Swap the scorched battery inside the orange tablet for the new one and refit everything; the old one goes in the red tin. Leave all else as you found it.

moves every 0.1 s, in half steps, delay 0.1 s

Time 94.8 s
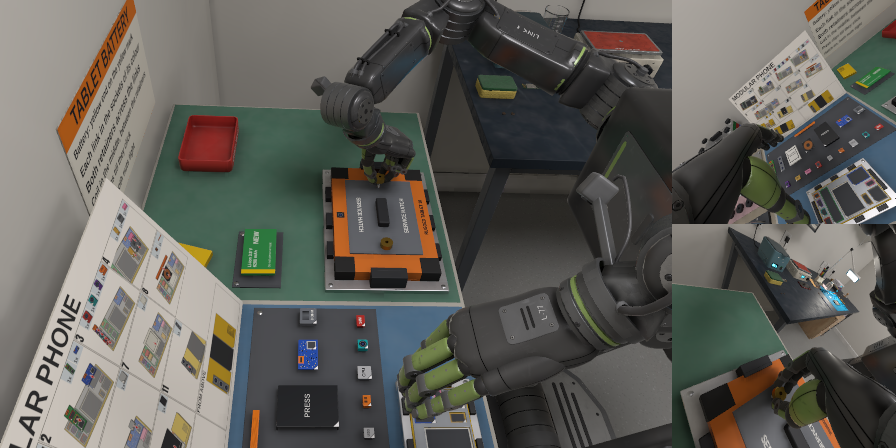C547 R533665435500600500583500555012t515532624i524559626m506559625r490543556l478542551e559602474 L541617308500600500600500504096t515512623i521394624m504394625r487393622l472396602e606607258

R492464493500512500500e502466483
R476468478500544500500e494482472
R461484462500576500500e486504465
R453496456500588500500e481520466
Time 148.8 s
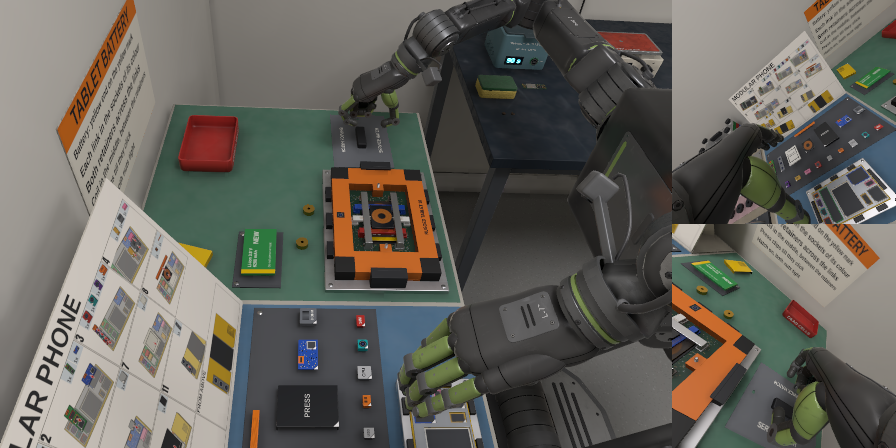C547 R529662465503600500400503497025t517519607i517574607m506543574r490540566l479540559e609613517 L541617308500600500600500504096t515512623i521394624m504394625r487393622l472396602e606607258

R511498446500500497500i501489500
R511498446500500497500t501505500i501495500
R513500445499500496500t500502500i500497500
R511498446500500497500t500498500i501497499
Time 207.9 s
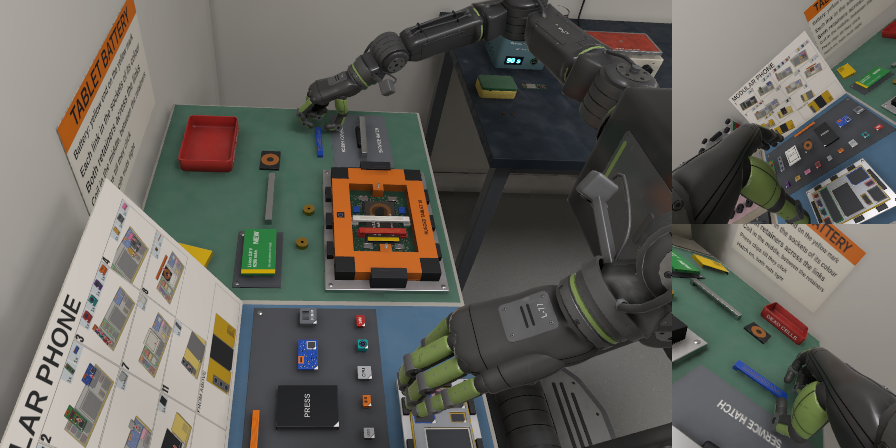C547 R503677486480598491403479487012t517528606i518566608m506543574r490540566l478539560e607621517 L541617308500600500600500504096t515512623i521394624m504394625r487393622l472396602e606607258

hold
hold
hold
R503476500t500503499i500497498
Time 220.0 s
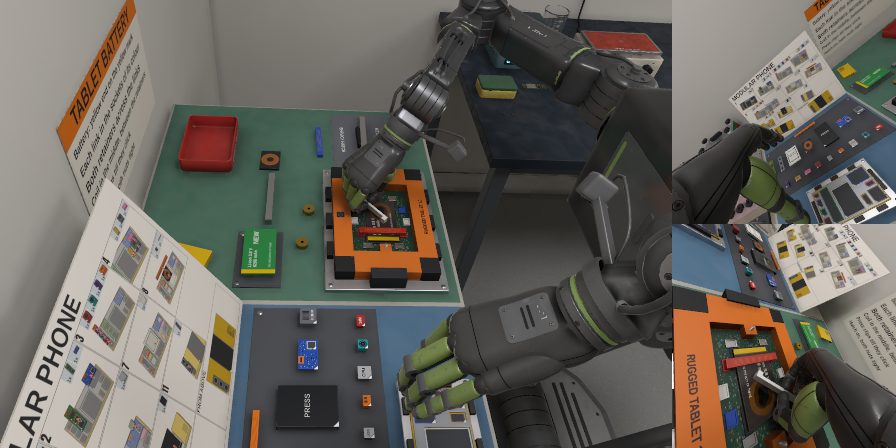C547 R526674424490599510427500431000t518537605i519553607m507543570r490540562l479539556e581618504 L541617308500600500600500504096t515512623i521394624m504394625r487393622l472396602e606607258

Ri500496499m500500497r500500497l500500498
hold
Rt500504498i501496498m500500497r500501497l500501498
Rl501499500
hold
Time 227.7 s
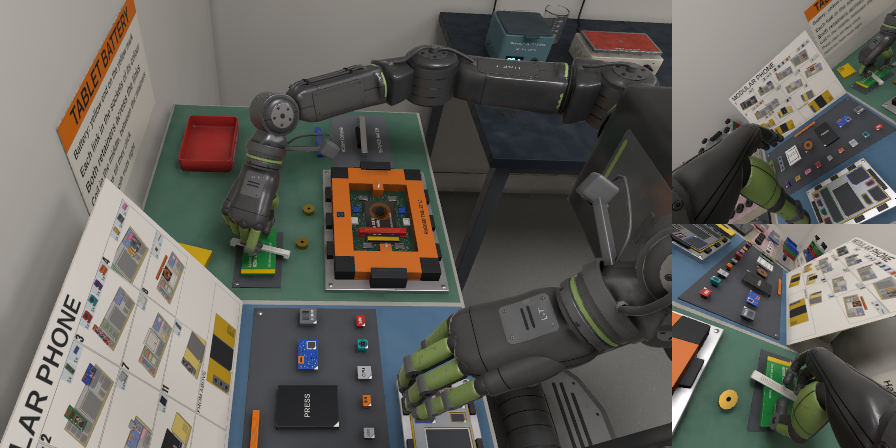C547 R480674399500600500469500405012t517527606i518565607m507543570r490541561l479538557e551624458 L541617308500600500600500504096t515512623i521394624m504394625r487393622l472396602e606606257

R501474502r500499503l500500501
R501482502
Rr500500502
Rl500501501
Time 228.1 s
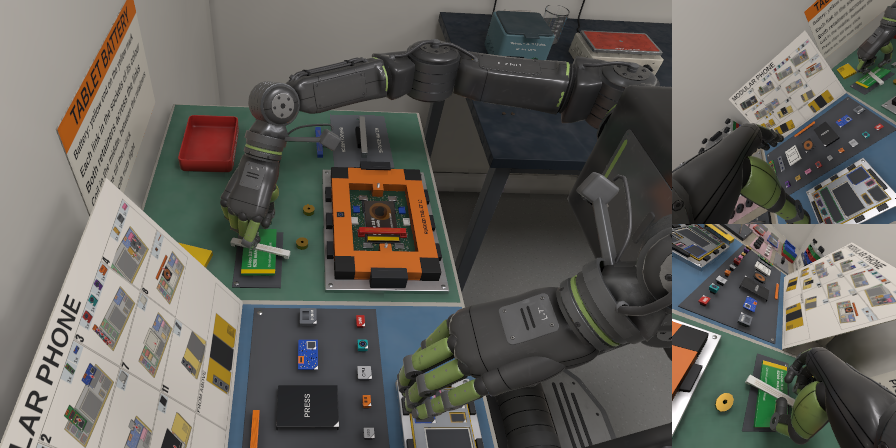C547 R480670399500600500469500405011t517528606i517566607m507543574r490540565l479538558e551622458 L541617308500600500600500504096t515512623i521394624m504394625r487393622l472396602e606606257

hold
Rm499501501
Rl500501501
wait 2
R498502501498494501500t500502499i500498499
R494508499496490501500t501511496i502489496m500500498r500501498l501500498
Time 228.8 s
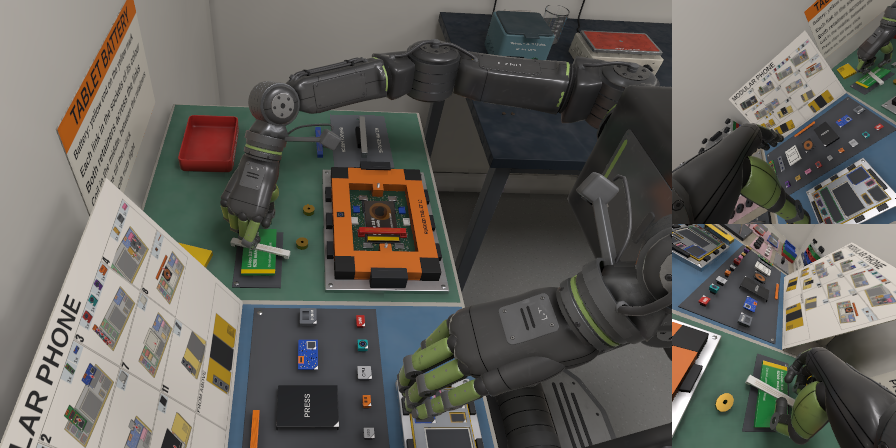C547 R480670399500600500470500404011t517529606i517566607m506544574r491540566l478539559e551623457 L541617308500600500600500504096t515512623i521394624m504394625r487393622l472396602e606606257

R495510496496490501500t501504499i501496499m500500499r499500500l501500500
R496506498497492502500t501513495i502488495m500500498r500501498l500500498
R498502501498496501500t500498501i500499501m500500501r500500501l500500501
Rt500506498i501492497m500500498r500500498l500500499
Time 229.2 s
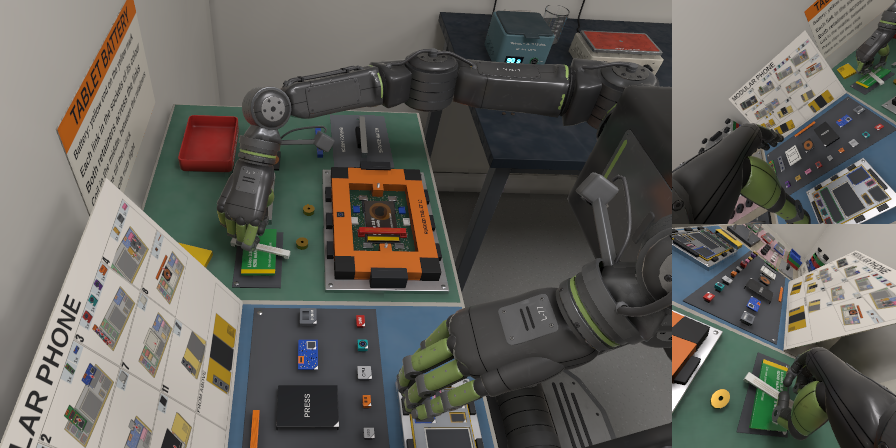C547 R478672398499600498476497403000t518539602i519556604m506543572r490541564l479539558e550624453 L541617308500600500600500504096t515512623i521394624m504394625r487393622l472396602e606606257

Rt499492504i498507504m500500502r500500502l500500501
Ri499507503l500500501
hold
hold
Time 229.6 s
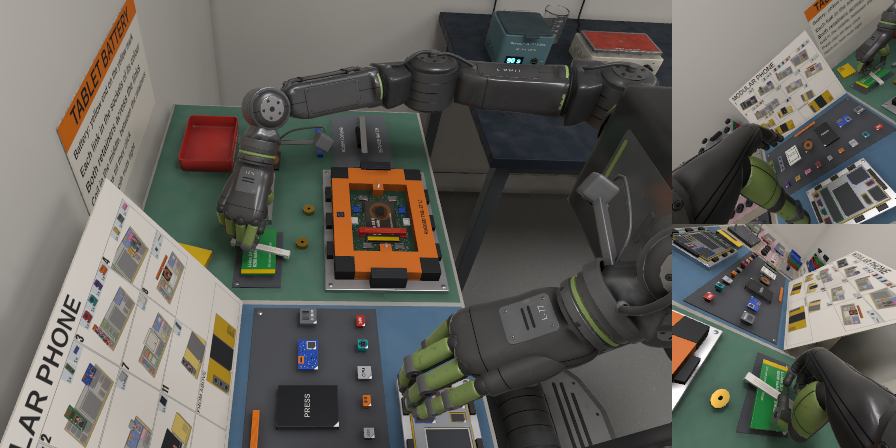C547 R478672398499600498476497403006t517532606i518562608m506543574r490540566l478539559e550624453 L541617308500600500600500504096t515512623i521394624m504394625r487393622l472396602e606606257

hold
R501508502
R503516500
R503518500
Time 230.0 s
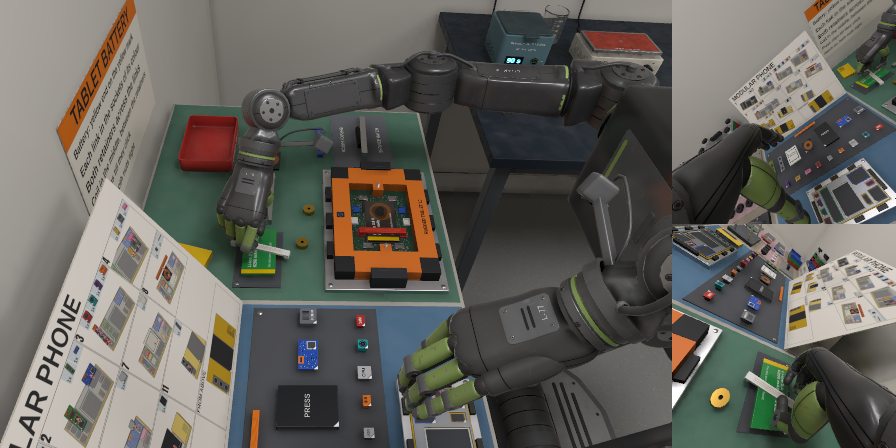C547 R478674397499600498476497403007t517531606i518563608m506543574r490540566l479539559e550625452 L541617308500600500600500504096t515512623i521394624m504394625r487393622l472396602e606606257

R502514503
R502512503
R502506503
hold
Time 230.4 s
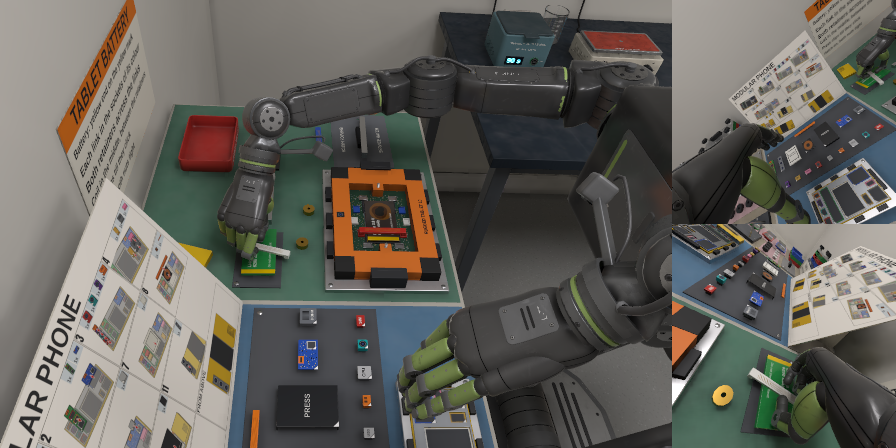C547 R478677398499600498476497403007t517531606i518563608m506543574r490540566l479539559e550627452 L541617308500600500600500504096t515512623i521394624m504394625r487393622l472396602e606606257

R503498500
hold
hold
Rt500505500i500495500
R502498503
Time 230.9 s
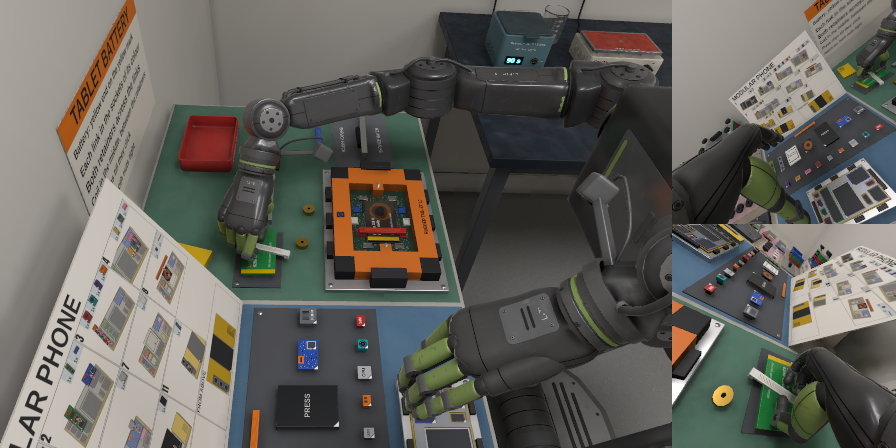C547 R478677397499600498476497403007t517531606i518563608m506543574r490540566l479539559e550627452 L541617308500600500600500504096t515512623i521394624m504394625r487393622l472396602e606606257

Ri500495500
Ri501495500
Rt500497499i500499499
Rt501500498i501497498m500500499r500500499l500500499
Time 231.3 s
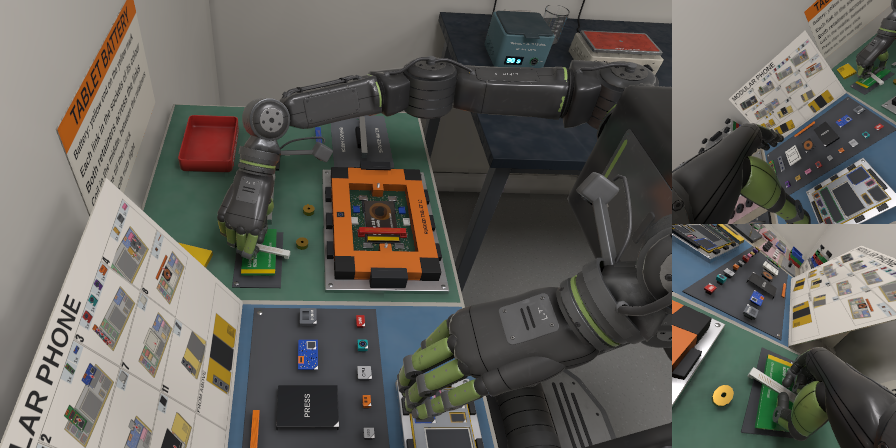C547 R478677398499600497476497403001t517535607i518558609m506543574r490540566l479539559e550627452 L541617308500600500600500504096t515512623i521394624m504394625r487393622l472396602e606606257

Rt501503497i501496497m500500497r500500497l501500497
Rt501505498i501495498
Rm500500497r500500497
Rm500500497r500500497l501500498
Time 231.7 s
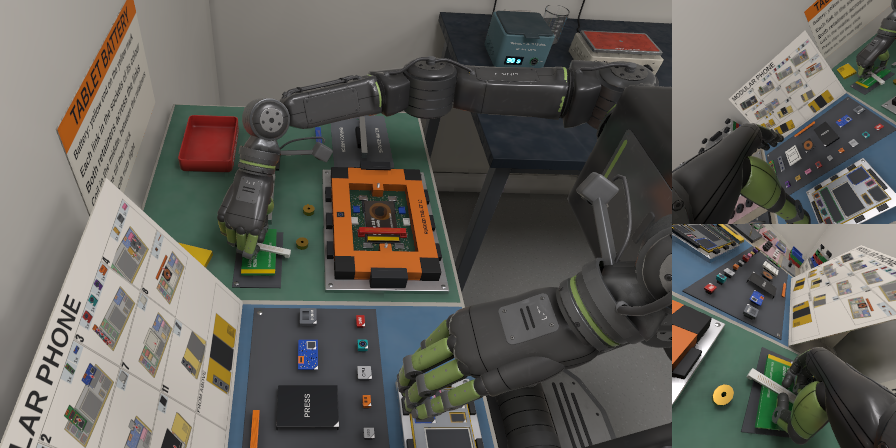C547 R478677398499600498476497403001t518534606i519557608m506543571r490540563l479539557e550627452 L541617308500600500600500504096t515512623i521394624m504394625r487393622l472396602e606606257

Rt500505498i500494497m500500497l500500498
Rm500500497r500500497l500500498
Ri501494497m500500497r500500497l500500498
hold
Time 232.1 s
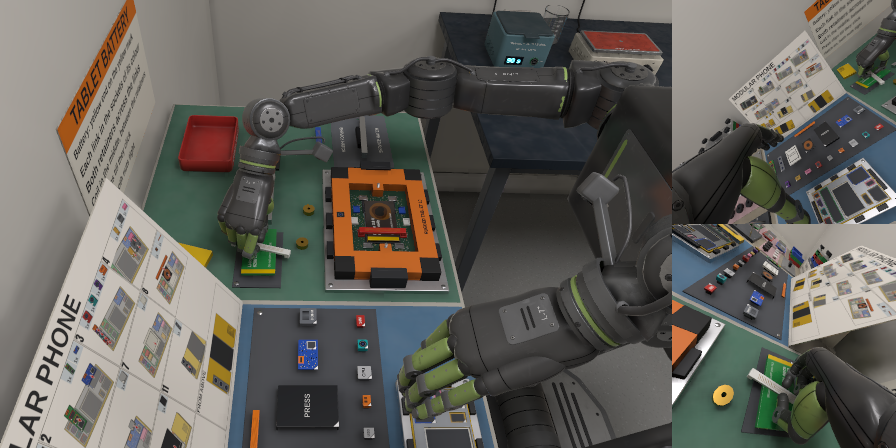C547 R478677398499600498476497403001t518534606i518557608m506543568r491540560l479540555e550627452 L541617308500600500600500504096t515512623i521394624m504394625r487393622l472396602e606606257

Rm500500497r500501497l500501498
hold
hold
Rm500501499l501499501
hold
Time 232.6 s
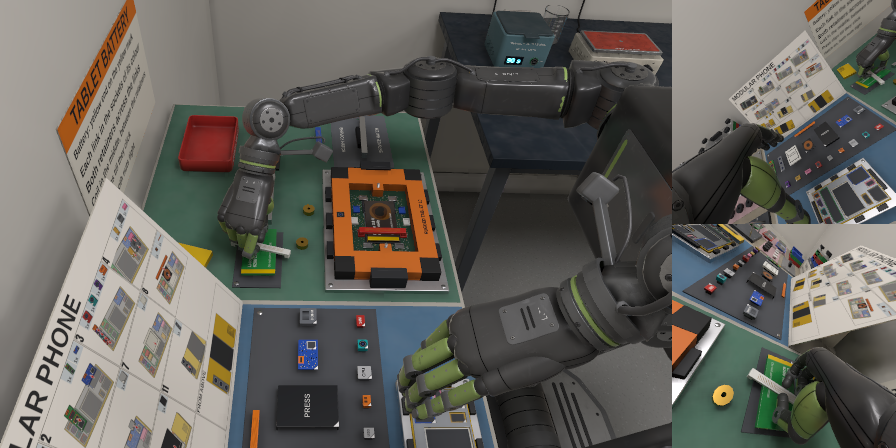C547 R478677398499600498476497403002t518534606i518557608m506544564r491541557l480539554e550627452 L541617308500600500600500504096t515512623i521394624m504394625r487393622l472396602e606606257

hold
Rl501499501
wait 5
R504478502
R502456503
R497434510500502500500
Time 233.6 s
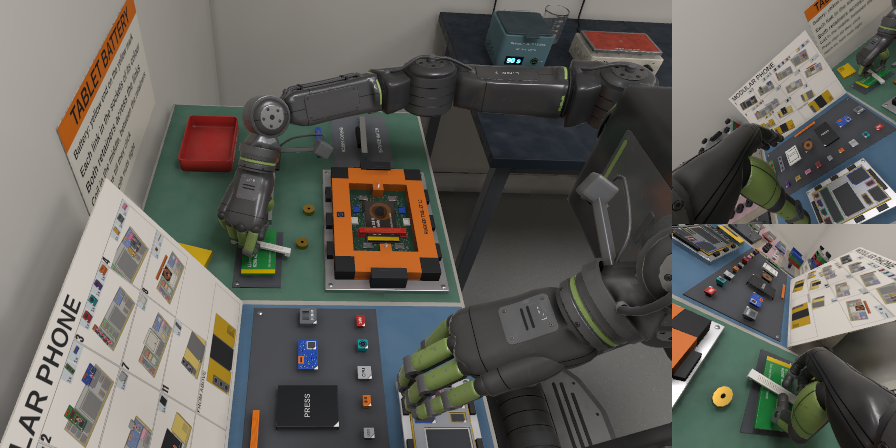C547 R478673398499600498476498403002t517534606i519557608m506544564r491541557l480539554e550625453 L541617308500600500600500504096t515512623i521394624m504394625r487393622l472396602e606606257

R494428515499510498500
R484446528499542498500e507464542 Le498502501
R475474542499572498500e520466571
R470492553497586500500
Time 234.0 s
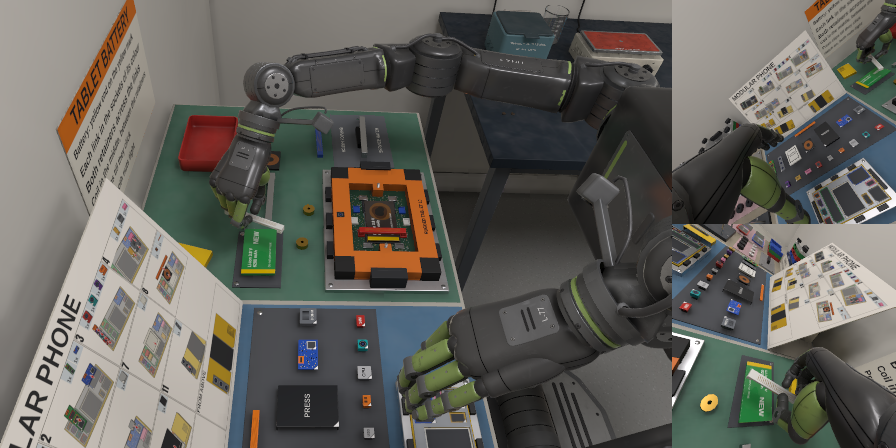C547 R474662404499600498448498415002t517534606i519557608m506544564r491541557l480539554e552617461 L541617308500600500600500504096t515512623i521394624m504394625r487393622l472396602e606607257

R467494556497588500500
R466496554496588498500
R468500553498588497500
R470512549499582498500e499470483
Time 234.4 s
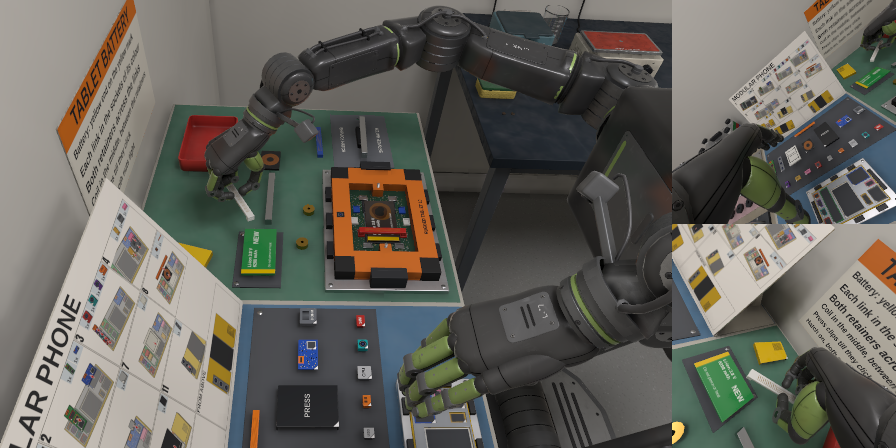C547 R467662416499600497406498465002t517534606i519557608m506544564r491541557l480539554e554610467 L541617308500600500600500504096t515512623i521394624m504394625r487393622l472396602e606607257

R473526541497570500500e495482474
R485550527499544498500e493510478
R496566511
R501562504
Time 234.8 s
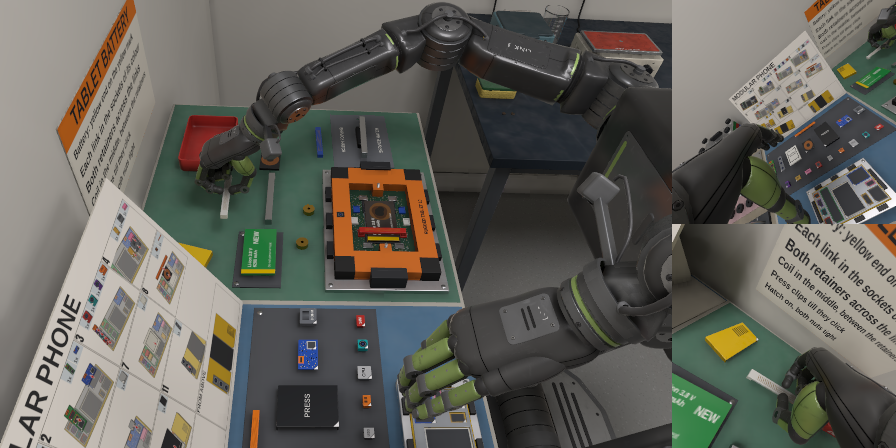C547 R463673421499600497400499499002t517534606i519557608m506544564r491541557l480539554e553611463 L541617308500600500600500504096t515512623i521394624m504394625r487393622l472396602e606607257

R501542502
R503524500
R503510500
R502502503
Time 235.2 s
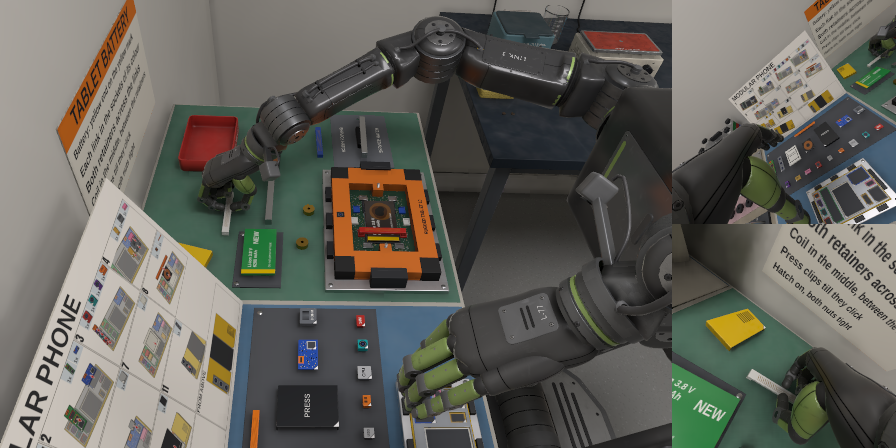C547 R462679421499600497400498498002t517534606i519557608m506544564r491541557l480539554e553615462 L541617308500600500600500504096t515512623i521394624m504394625r487393622l472396602e606607257

R502502503
hold
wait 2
R503496500t500503499i500497499
Rt499500500i500499500
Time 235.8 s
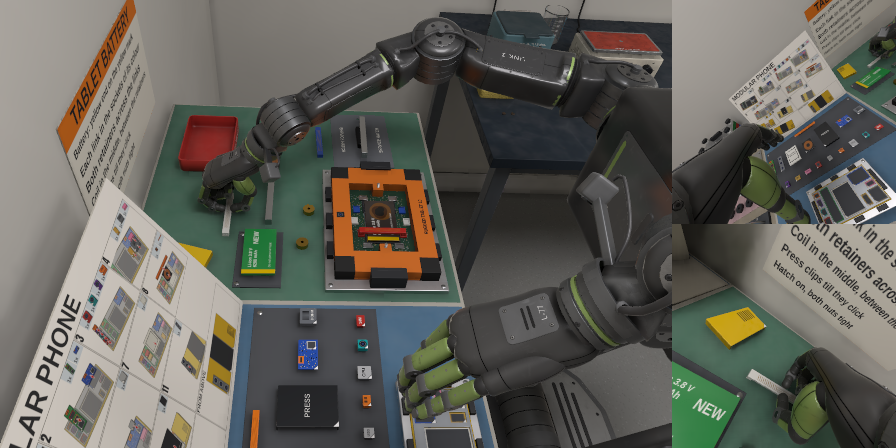C547 R462680422499600497400499498002t517534606i519557608m506544564r491541557l480539554e553615462 L541617308500600500600500504096t515512623i521394624m504394625r487393622l472396602e606607257

R503496500t500498500i500502500
R503494500t500495500i499505500
R502492503t500493500i499509500m500499503r500499502l500500501
R502490503t500496500m500499506r500500504l500500502
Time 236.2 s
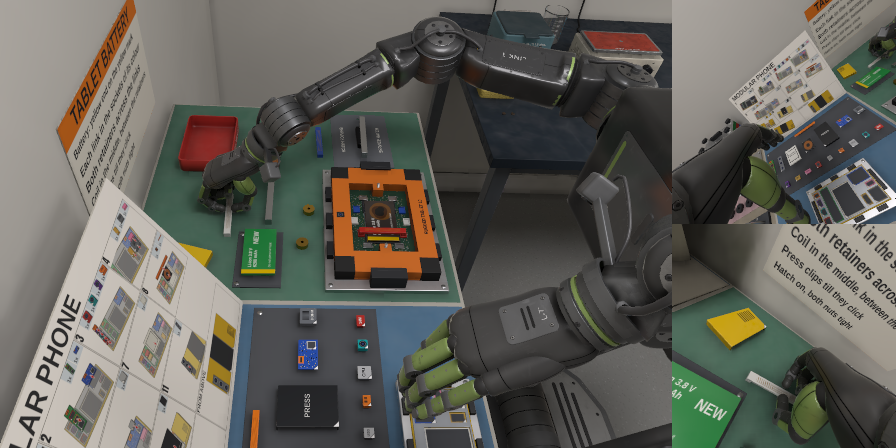C547 R463679421499600497400499498007t517531607i518560608m506544564r491541557l480539554e553615462 L541617308500600500600500504096t515512623i521394624m504394625r487393622l472396602e606607257

R501484502m500499507r500499503l499501504
R501480502m500500506r499501505
Rm500500504r499500504l500500503
Rm500500503r499500504
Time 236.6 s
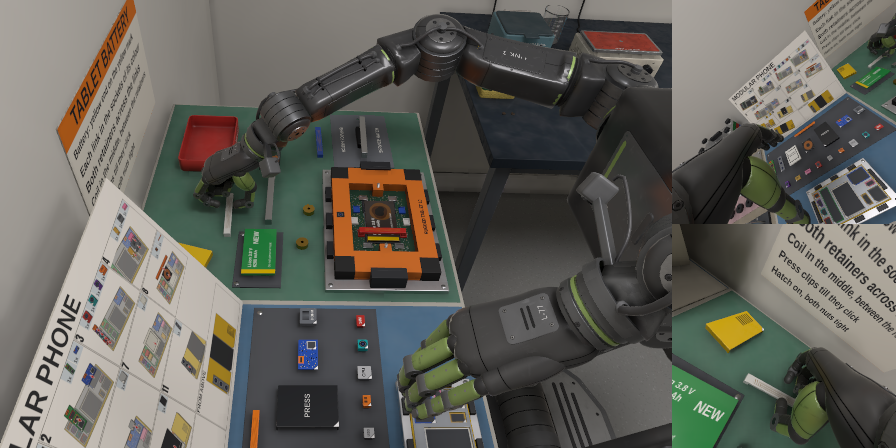C547 R463676421498600497400498498012t517528607i517566608m506543572r490541562l478539557e553614463 L541617308500600500600500504096t515512623i521394624m504394625r487393622l472396602e606607257

R503498500r500500502
Rr500500502l500500501
R503494500t500504500i500496500
R502476503t501508497i501492497m500501499r500500499l500501500
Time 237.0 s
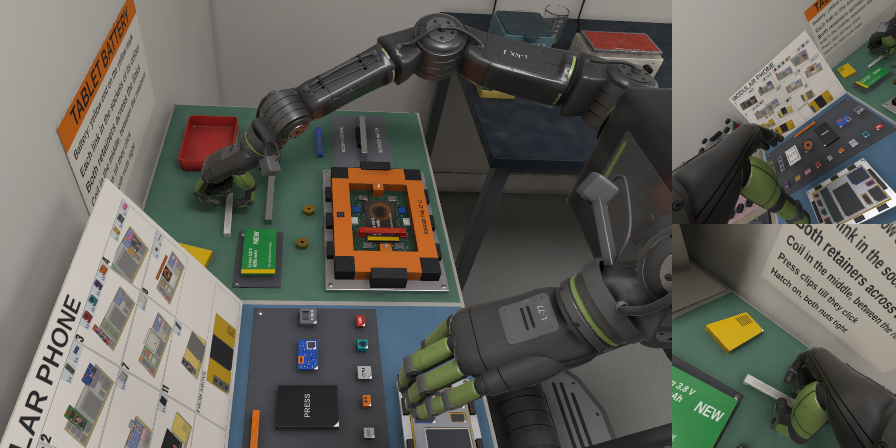C547 R463676421499600497400499498011t517528607i517565608m506543574r490540566l478539559e553614463 L541617308500600500600500504096t515512623i521394624m504394625r487393622l472396602e606607257

R504456502t500504500i500496500m500501501r500500501l501500500
R517438499500492503500t501508496i502492496m500500499r500500499l501500499e508464517
R534430494500480503500t500499501i500501501m500500501r500500501l500500501
R564450491500458500500t501503498i501495497m500500499r500500499l500500499
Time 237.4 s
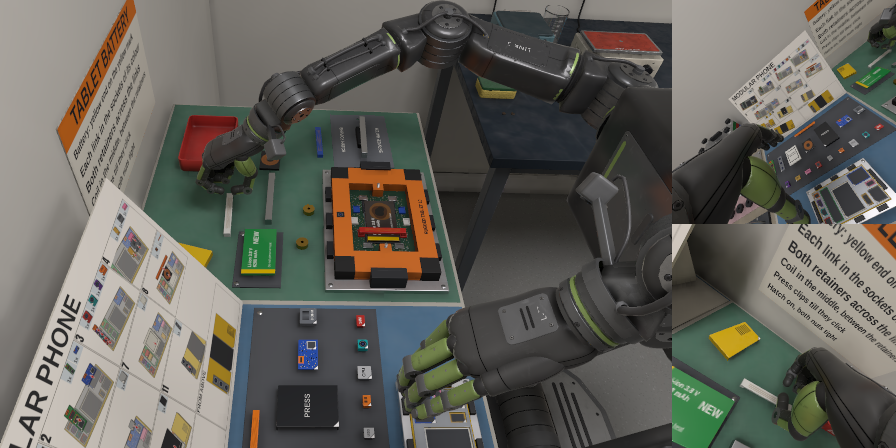C547 R466664421497600497400497491000t518536604i519558606m506543573r490540565l479539559e555606467 L541617308500600500600500504096t515512623i521394624m504394625r487393622l472396602e606607257

R590482486500438500500t500496502i499504502m500500501r500500501l500500501
R602496484500428503500e540510581
R605498482500426503500t499497502e538514569
R604498480498426501500e534522557
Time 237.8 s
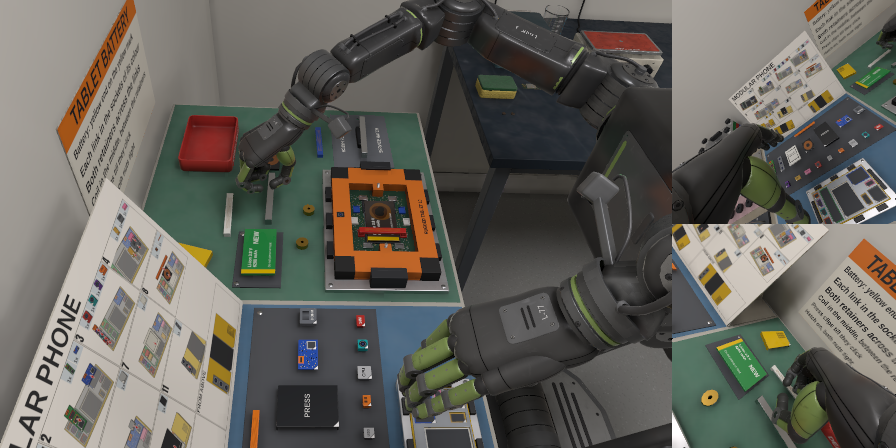C547 R487662417497600496417496444004t518533606i518561607m506543574r490540566l479539560e564607484 L541617308500600500600500504096t515512623i521394624m504394625r487393622l472396602e606607257

R604500480498428501500e528528546
R604500480500428500500e523530536
R605500479500428500500e518526527
R605502479498428501500e512526519
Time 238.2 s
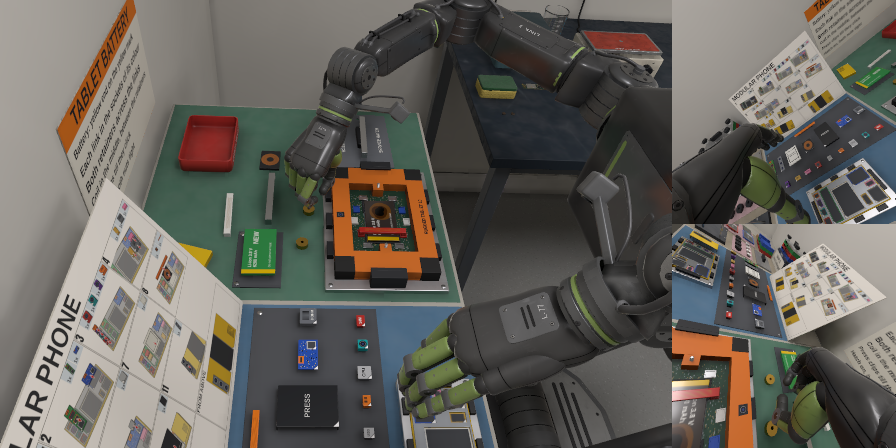C547 R509662412498600496458495409005t517533606i518561607m506543574r490540566l479539560e569612493 L541617308500600500600500504096t515512623i521394624m504394625r487393622l472396602e606607257

R601504483498430501500e510520513
R583522486500442500500
R560544489502458499500
R532546493499476498500
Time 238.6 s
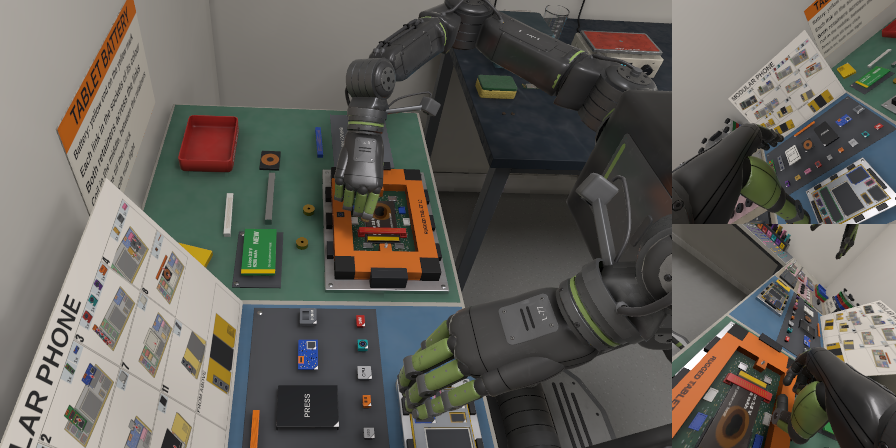C547 R527667409499600495500495400005t517533606i518561607m506543574r490540566l479539560e571617495 L541617308500600500600500504096t515512623i521394624m504394625r487393622l472396602e606607258

R512542499
R503524500
R501506502
hold
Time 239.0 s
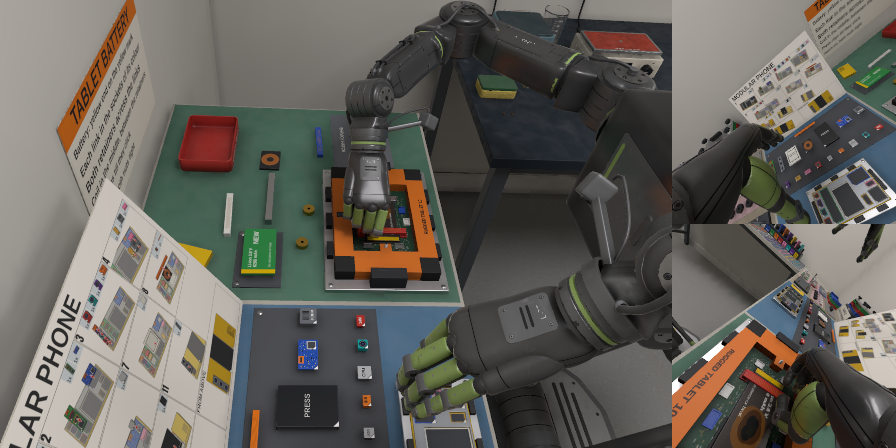C547 R528673409500600495503495400005t517533606i518561607m506543574r490540566l479539560e570621494 L541617308500600500600500504096t515512623i521394624m504394625r487393622l472396602e606607258

hold
hold
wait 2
R501508502
R501516502
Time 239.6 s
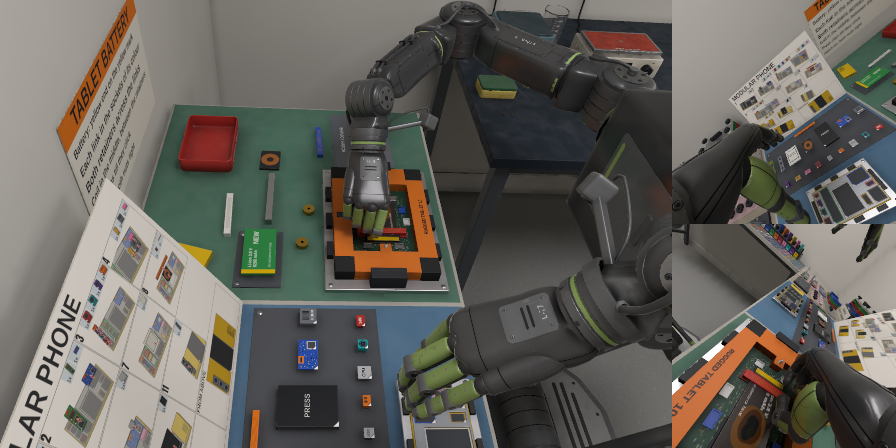C547 R528673409500600495503495400005t517533606i518561607m506543574r490540566l479539560e570621494 L541617308500600500600500504096t515512623i521394624m504394625r487393622l472396602e606607258

R501518502
R501514502
R503510500
R503504500
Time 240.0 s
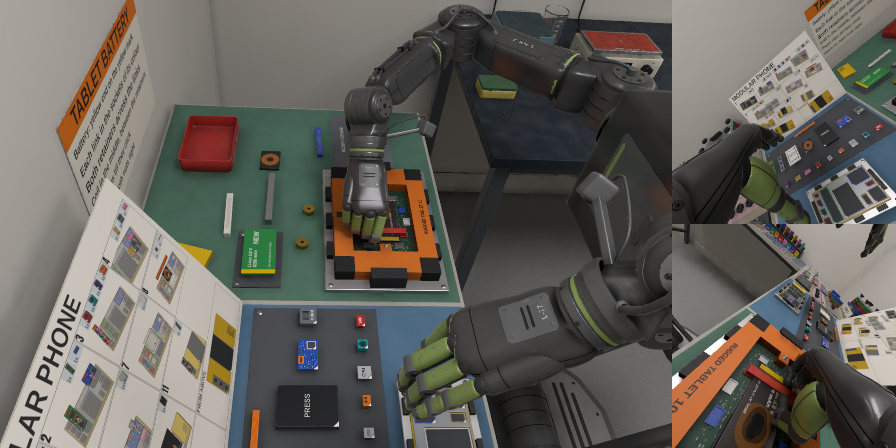C547 R528677409500600495503495400005t517533606i518561607m506543574r490540566l479539560e570623494 L541617308500600500600500504096t515512623i521394624m504394625r487393622l472396602e606607258

hold
hold
Rt500504501i500496501
R501504502
Ri500495500
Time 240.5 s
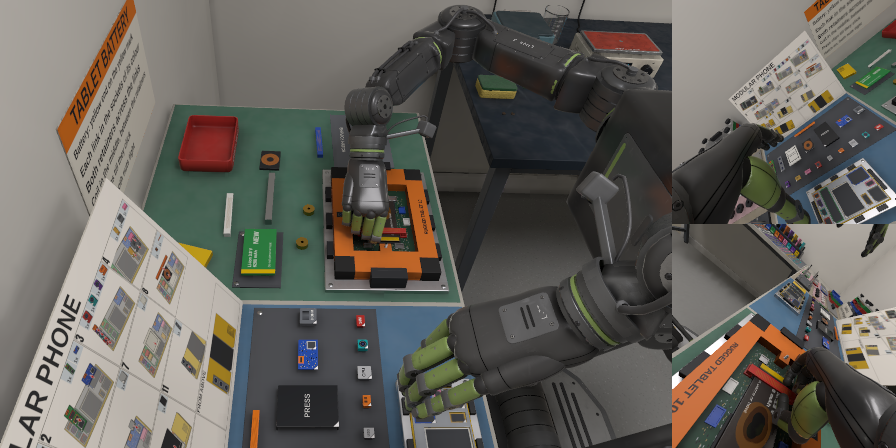C547 R528677409500600495503495400001t517535606i518559608m506543574r490540566l479539560e570623494 L541617308500600500600500504096t515512623i521394624m504394625r487393622l472396602e606607258

Rt501501499i501497498
Rt501509495i502490494m500500498r500500497l500500498
Rt503517490i504484489m500500497l501500497
R503504500t503519489i504482488m500500497r500500497
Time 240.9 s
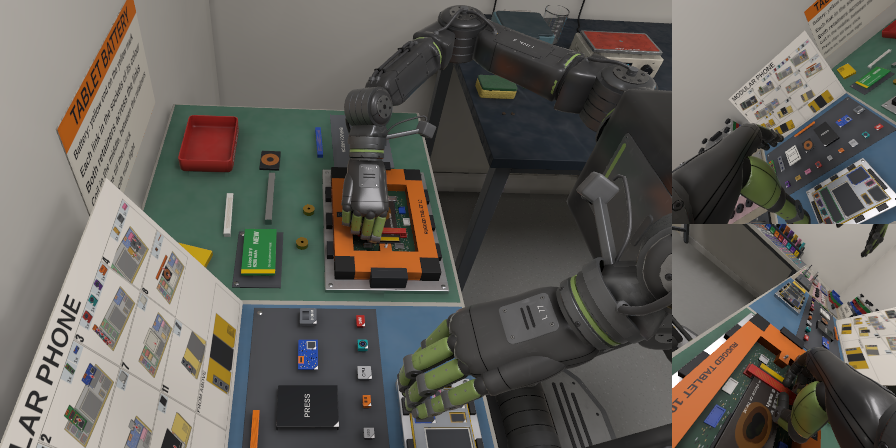C547 R528677409500600495503495400001t517535605i518558607m506543572r490540564l479539558e570623494 L541617308500600500600500504096t515512623i521394624m504394625r487393622l472396602e606607258

Rt503520488i504481488m500500497r500500497l501501497
Rm500500497r500500497
Rt502518490i504481487m500500497r500500497l501500498
Rt502516492m500500497r500500497l500500498
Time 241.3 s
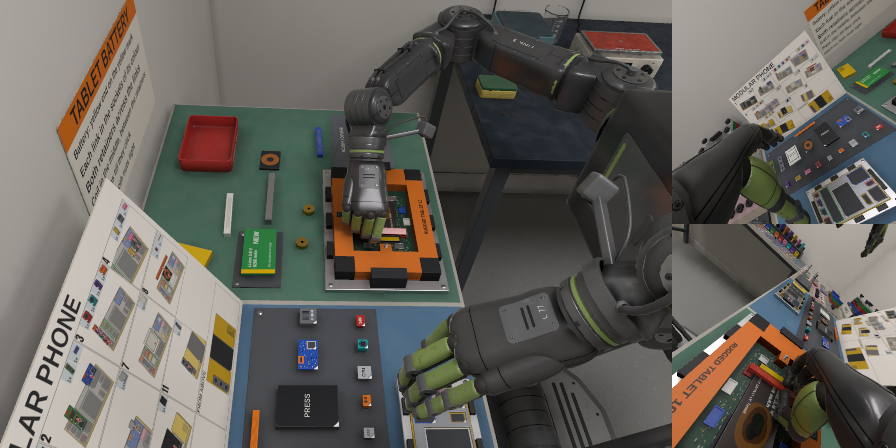C547 R528677408500600494503494400000t518539603i519558608m506543569r490540561l479540555e570623494 L541617308500600500600500504096t515512623i521394624m504394625r487393622l472396602e606607258

hold
Ri504480486m500500497r500501497l500500498
hold
Rt502514493m500500497l500501498
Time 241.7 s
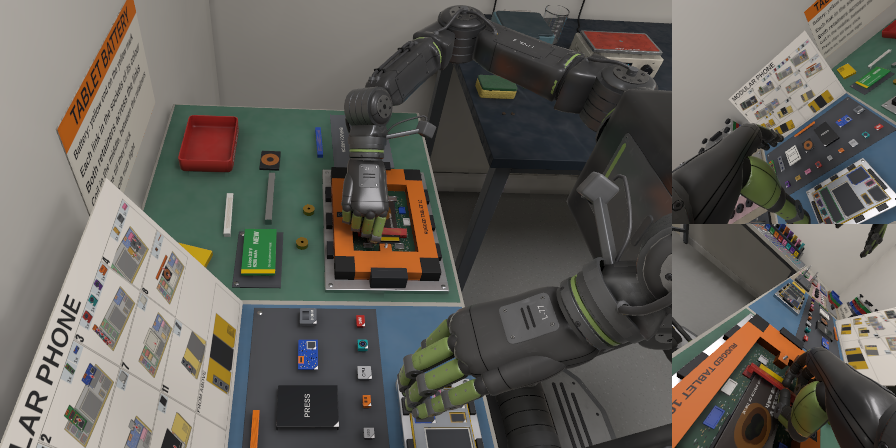C547 R528677408500600494503494400000t518539603i519558608m506544565r490541558l479540553e570623494 L541617308500600500600500504096t515512623i521394624m504394625r487393622l472396602e606607258

hold
Rm500501498r499501499
hold
Rt502514494i505480485m500501499r500501499l500501499
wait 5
R502502503
R502498503
R501494502i505480483r499501500
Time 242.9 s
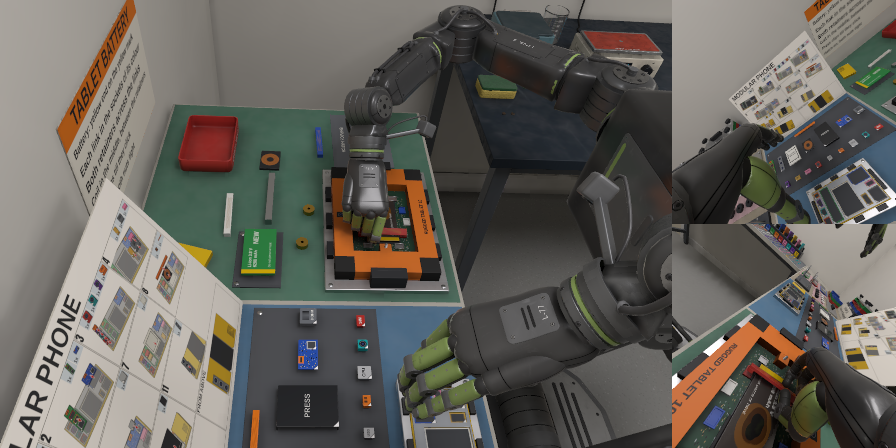C547 R528676409500600494503494400000t518539603i518558609m506545562r490542556l478542551e570623494 L541617308500600500600500504096t515512623i521394624m504394625r487393622l472396602e606607258

R501490502
R501488502
R501488502
R503488500t501513494i505479482
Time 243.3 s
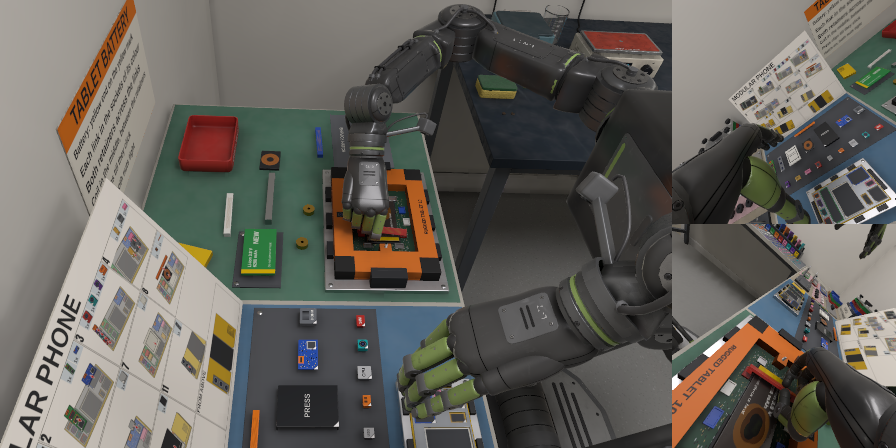C547 R528675409500600495503495400000t519540603i518558609m506545562r489543556l478542551e570622494 L541617308500600500600500504096t515512623i521394624m504394625r487393622l472396602e606607258

R503488500
R501484502
R501482502e500486500
R501488502
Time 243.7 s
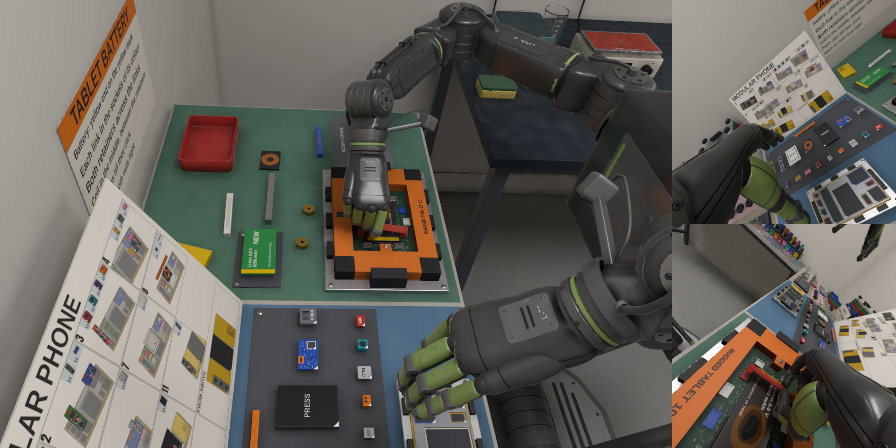C547 R528672409500600495503495400000t519540603i518558609m506545562r489543556l478542551e570620494 L541617308500600500600500504096t515512623i521394624m504394625r487393622l472396602e606607258

Rt500512495
hold
R503498500
R503494500t500511497i505481483
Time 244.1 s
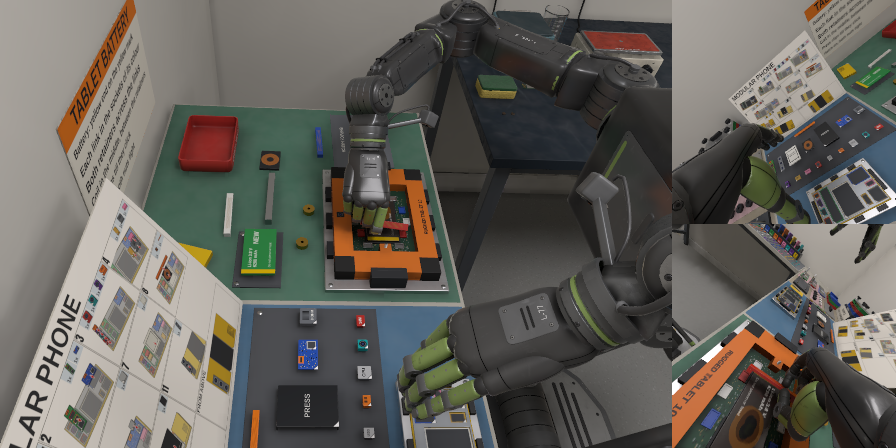C547 R528671409500600495503495400000t519539604i518558609m506545562r489543556l478542551e570620494 L541617308500600500600500504096t515512623i521394624m504394625r487393622l472396602e606607257

R501474502t499506499i504484486r500500499
R499456506500504500500t498503501i503486488
R488450527500524500500t498501501i503488489
R475454552498546501500t498501501i502489491
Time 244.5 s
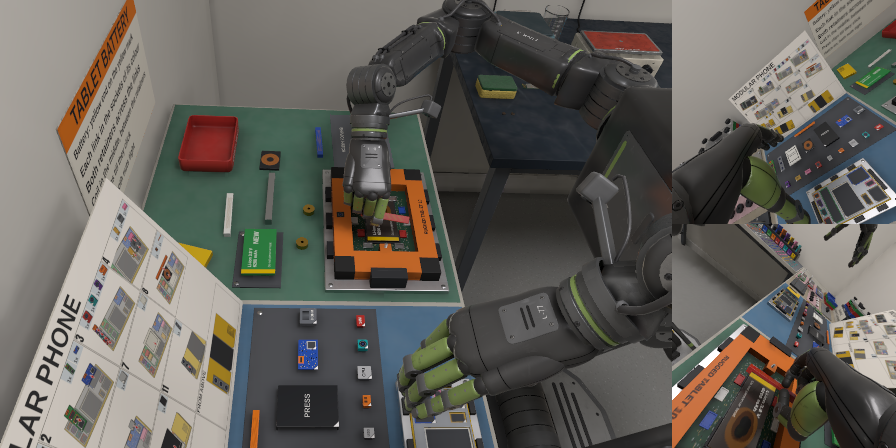C547 R527664411499600495496495400000t519537605i519557608m506545562r490543556l478542551e572617496 L541617308500600500600500504096t515512623i521394624m504394625r487393622l472396602e606607257

R460472576496568501500i501491493e555480548
R453490590496580501500t501507496i501496499e560484547
R448498596495586504500t501506497i500500503e556488540
R450498589495584504500t500503501i499501505m500499512r500497510l501497509
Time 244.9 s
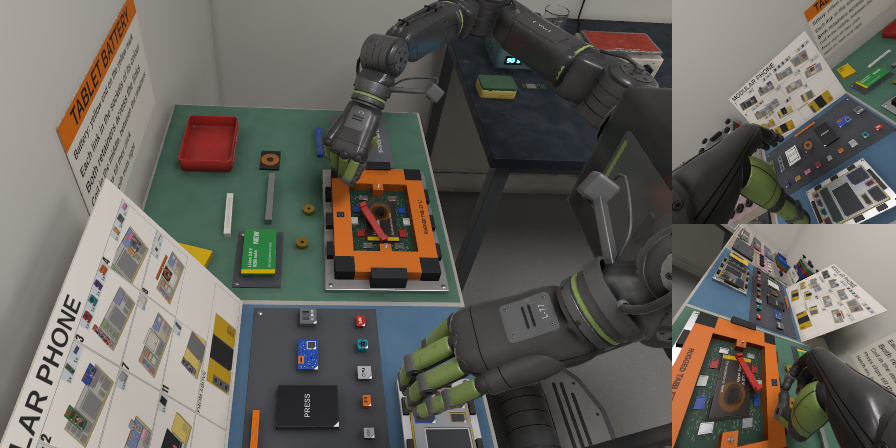C547 R516661430494600493442491419000t518539605i520551604m506545562r490543556l478542551e585613506 L541617308500600500600500504096t515512623i521394624m504394625r487393622l472396602e606607257

R470498553496552501500t500503501i499500503
R491498517500518500500t500504501
Rt500503498i500498499m500500502
Rt501504497i501496498m500500497r500501498l500501498
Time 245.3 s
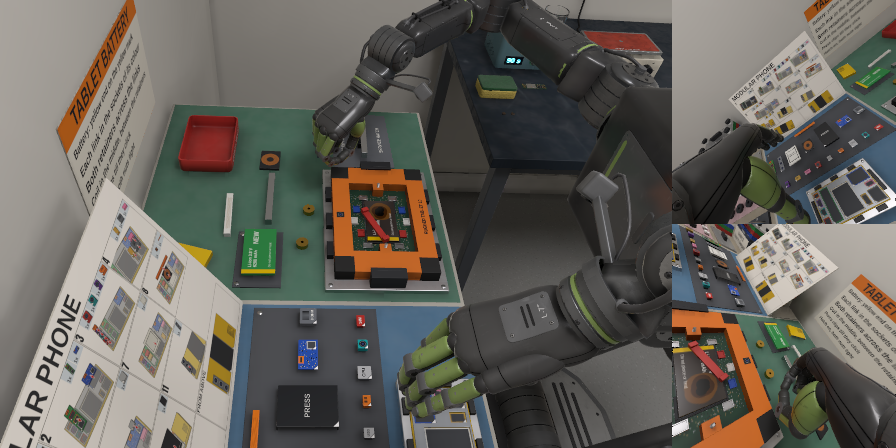C547 R512660437493600493425490435000t517540607i519552608m507543574r490540565l479539559e588613508 L541617308500600500600500504096t515512623i521394624m504394625r487393622l472396602e606607258

R505498496500502500500t501502498i501498499m500500498r500500498l501500498
R515498483502506499500t501499499i500502500
R529500465502508496500t500494500i498508501m500500502r500500502l500500501
R541502448504514495500t500491500i498511501m500500503
